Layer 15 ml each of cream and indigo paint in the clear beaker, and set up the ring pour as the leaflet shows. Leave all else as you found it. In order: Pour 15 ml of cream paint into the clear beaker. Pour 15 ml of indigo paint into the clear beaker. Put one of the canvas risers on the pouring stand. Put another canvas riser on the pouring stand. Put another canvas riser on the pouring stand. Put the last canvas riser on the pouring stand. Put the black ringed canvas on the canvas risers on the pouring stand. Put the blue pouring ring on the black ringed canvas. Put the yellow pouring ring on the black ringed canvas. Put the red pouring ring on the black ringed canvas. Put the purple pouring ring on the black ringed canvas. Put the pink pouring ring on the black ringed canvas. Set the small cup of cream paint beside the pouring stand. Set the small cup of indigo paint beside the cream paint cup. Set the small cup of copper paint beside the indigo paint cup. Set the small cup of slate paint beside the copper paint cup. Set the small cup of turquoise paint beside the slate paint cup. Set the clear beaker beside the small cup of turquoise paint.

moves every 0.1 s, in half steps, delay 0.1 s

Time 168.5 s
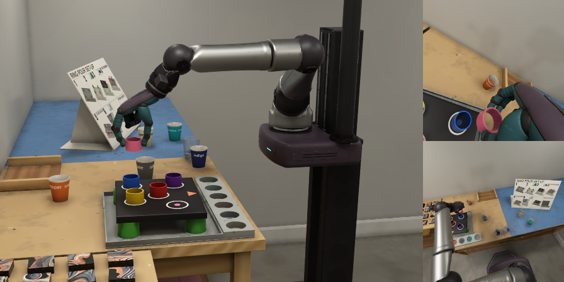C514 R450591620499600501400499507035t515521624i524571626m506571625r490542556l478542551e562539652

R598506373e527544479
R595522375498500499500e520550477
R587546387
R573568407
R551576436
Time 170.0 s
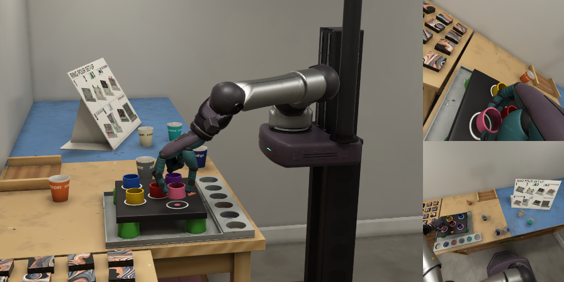C514 R479608581500600499400500507035t515521624i524571626m506571625r490542556l478542551e571557645

R503522503
R501518503
R501510503t502512498r500501500
hold
hold
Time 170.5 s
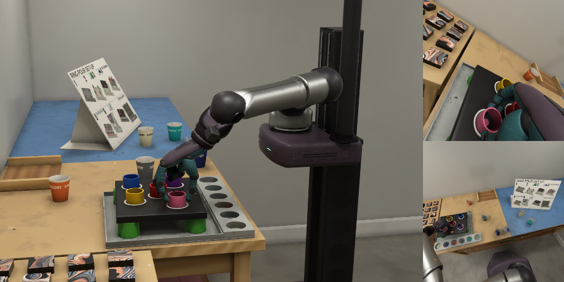C514 R479613581500600497400500507035t515521624i524571626m506571625r490542556l478542551e573558644

hold
R501500503
Rt501506499i499497499m500498499
R501498503t499500500i500499500m500499500
Rt500498500i500502500m500502500
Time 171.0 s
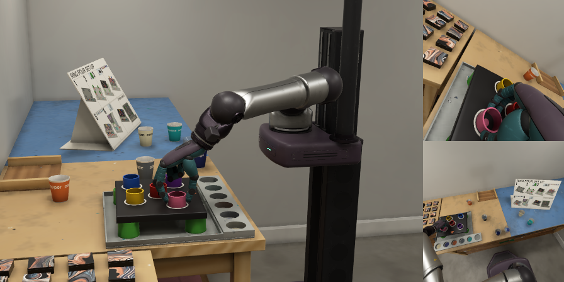C514 R479613581500600497400500507036t516521624i524571626m506571625r490543556l478542551e573558644

Rt500496500i500504500m500504500
R500486508t500490500i500512500m500511500r500499502l500499501e502502501
R493466521t500479499i500522499m500522500r500500504l501497503
R483448549502496501500t499480500i500521500m500521501r500499503l500499504
R470440585504490501500t499487500m500514500r500498506l500499503
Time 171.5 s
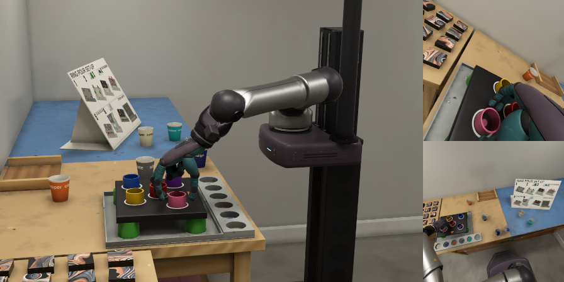C514 R479611582500600498400500507061t516508625i524585626m506584625r490542558l478540552e573558645

R459446617506484502500i500504500r500498505l501499505e523430528
R451458638506482502500r500499505e519426533
R448470647508482502500r500500502l501500504
R445478650508482502500t500501500r500500502
R447484651507480504500r500500501
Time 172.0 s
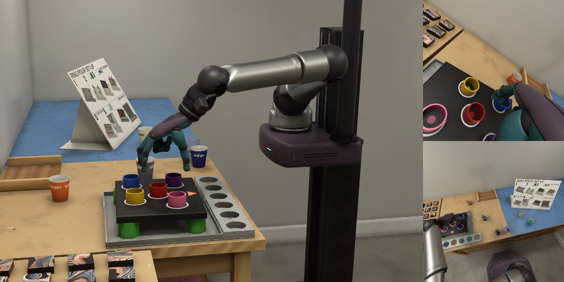C514 R470601606499600501400499496087t515495625i524598626m506598625r490540565l479539559e576542651

R446488653507480504500e471418552
R450492654508480502500e461418557
R452494655508482502500e453418565
R456496656508482502500e445414577
R460498657507482504500e439414588
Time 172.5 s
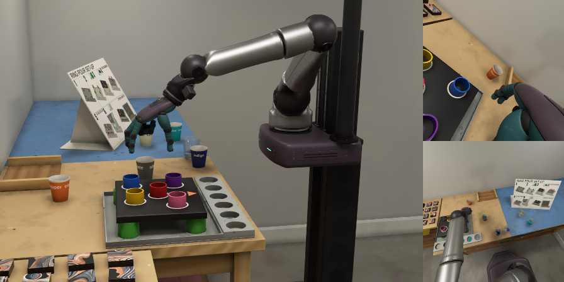C514 R458599639497600506402498482086t515496625i524598626m506598625r490540566l479539560e570523663

R463500658508480502500e436418599
R468502658508480502500
R472504659508480502500
R475504660508482502500
R480506659508482502500
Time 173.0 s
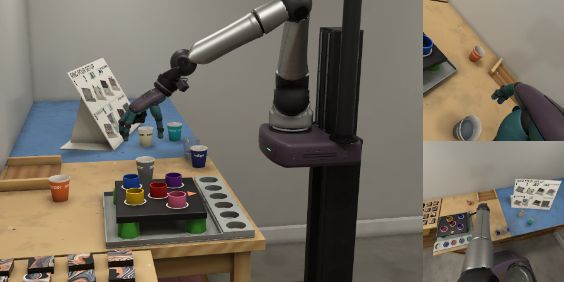C514 R450599673494599510405497467086t515496625i524598626m506598625r490540566l479539560e555506686

R482508660508482502500e450466614
R484510660507480504500e456478602
R488512662507480504500e459488584
R491512663505480504500e458496569
R493514663506480502500
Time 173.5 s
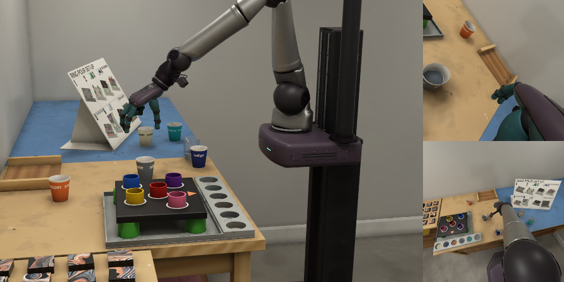C514 R445602708490598515411498454086t515496625i524598626m506598625r490540566l479539560e544498710

R493514663508480502500
R494516661508480502500
R494516660508482502500
R494514655508482502500
R495514639508484502500e432528537
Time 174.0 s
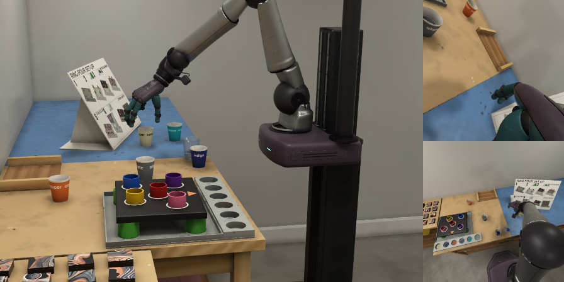C514 R443605743486597517419499442086t515496625i524598626m506598625r490540566l479539560e532500720

R497510610506486502500e444526533
R500508573e461520524
R501502538e481510515
Re492504506
R501498503
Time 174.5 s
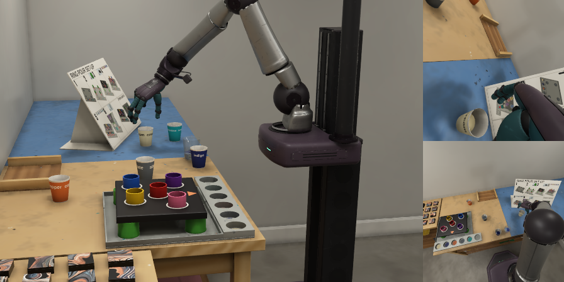C514 R442607765484597519424500435086t515496625i524598626m506598625r490540566l479539560e521505727

hold
hold
hold
hold
R501498496
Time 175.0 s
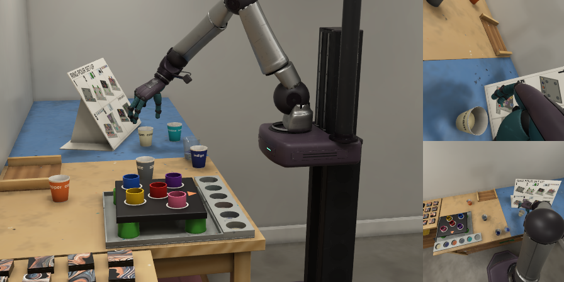C514 R442607765484597520424500435086t515496625i524598626m506598625r490540566l479539560e521505727

hold
hold
R502500501
hold
hold
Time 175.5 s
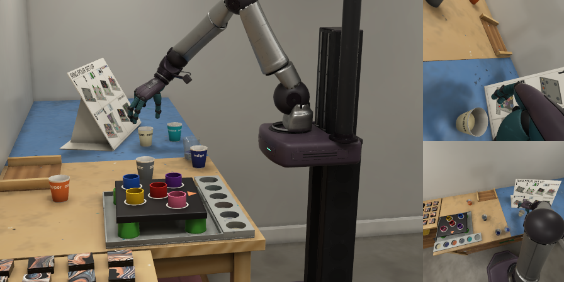C514 R442607765484597520424500435086t515496625i524598626m506598625r490540566l479539560e521505727

R502518501499498502500t500510500i500489500m500489500
R500538500t500503500i500499500m500498500r500500499l500500499
R502556501t500502500i500498500m500497500r501500500l500499500
R500560500t500503500i500497500m500496500r500500501l500499500
R502552501t500503500i500497500m500495500r500500501l500500501
